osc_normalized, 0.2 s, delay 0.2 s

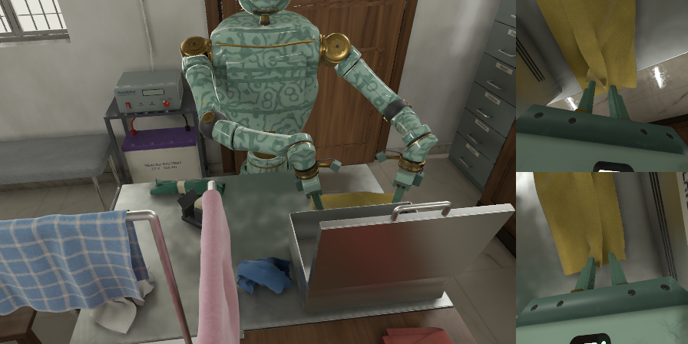R 512 141 37, 6 31 -95, 100 -2 6, 24. L 511 383 38, 7 -13 -99, -84 53 -13, 24. Base. Camera 1332 -43 769, -81 0 -59, 2 100 -3

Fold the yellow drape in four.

[0.010, -0.038, 0.132, 0.003, -0.059, -0.052, 0.56, 0.016, 0.023, 0.128, -0.077, -0.010, 0.174, 0.56, 0.000, 0.000, 0.000]
